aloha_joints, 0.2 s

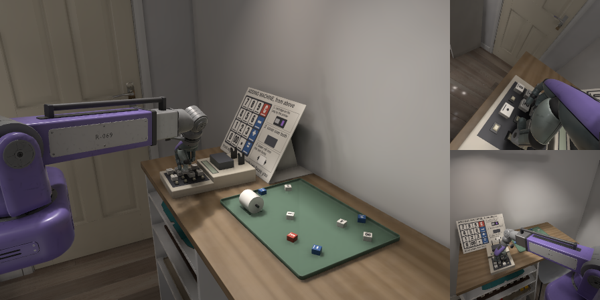R joints -24 82 67 30 -74 -66, 520 305 52, -10 -12 -99, 7 99 -13, 14, tips 17 24 104, 17 70 106, 6 36 87, -8 31 79, -18 32 70. Torso joints 694. Base. Camera 163 -818 558, 40 85 -34, 90 -44 -4
[-0.411, 1.440, 0.067, 0.516, -1.291, -1.160, 0.15, 0.017, 0.024, 0.104, 0.017, 0.070, 0.106, 0.006, 0.036, 0.087, -0.008, 0.031, 0.079, -0.018, 0.032, 0.070, 0.694, 0.000, 0.000, 0.000]

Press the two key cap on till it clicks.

[-0.411, 1.470, 0.065, 0.497, -1.318, -1.133, 0.18, 0.018, 0.023, 0.104, 0.016, 0.076, 0.110, 0.006, 0.036, 0.086, -0.008, 0.031, 0.078, -0.017, 0.033, 0.071, 0.694, 0.000, 0.000, 0.000]
